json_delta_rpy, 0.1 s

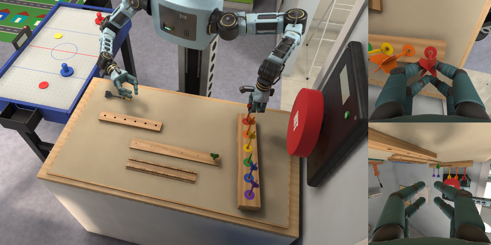R 451 -53 121, 33 92 -18, -94 34 0, 15, tips 18 -16 131, 19 16 131, -19 16 131, -19 -16 131. L 300 479 144, 7 -4 -100, -89 -46 -5, 0, tips 19 6 128, 19 -9 129, -19 -4 129, -19 5 129. Base. Camera 1136 592 1142, -51 -28 -81, -48 88 0

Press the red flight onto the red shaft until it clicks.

{"left": {"position": {"x": 4.2, "y": -0.4, "z": -0.1}, "rotation": {"roll": -0.1, "pitch": 0.0, "yaw": -12.0}}}
